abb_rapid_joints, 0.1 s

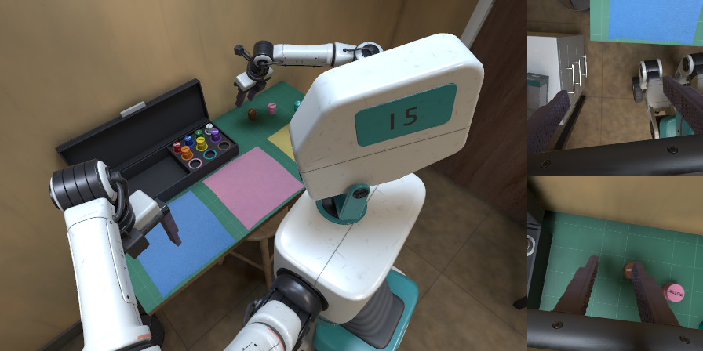R joints 120 49 -115 87 -88 72 46, 611 -336 894, 42 -7 -91, -18 -98 0, 46. L joints 6 136 26 105 -36 101 -151, 305 318 1067, 0 0 -100, 0 -100 0, 128. Torso joints 198. Base. Camera -20 366 1646, 38 -48 -79, -80 -60 -2
T_ROB_R: MoveAbsJ [120.2,49.2,-115.5,86.6,-88.5,71.6,46.4], vmax, fine, tool0;
T_ROB_R: g_MoveTo 46.5;
T_ROB_L: MoveAbsJ [5.7,135.9,25.8,105.0,-36.2,101.1,-150.6], vmax, fine, tool0;
T_ROB_L: g_MoveTo 128.0;
Set_torso [198.4];
Set_base [0.0,0.0,0.0];

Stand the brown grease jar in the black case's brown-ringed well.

T_ROB_R: MoveAbsJ [119.4,52.6,-118.0,86.0,-89.2,68.6,42.8], vmax, fine, tool0;
T_ROB_L: MoveAbsJ [5.7,135.9,25.7,105.1,-36.3,101.0,-150.6], vmax, fine, tool0;
Set_base [-0.2,0.0,0.0];
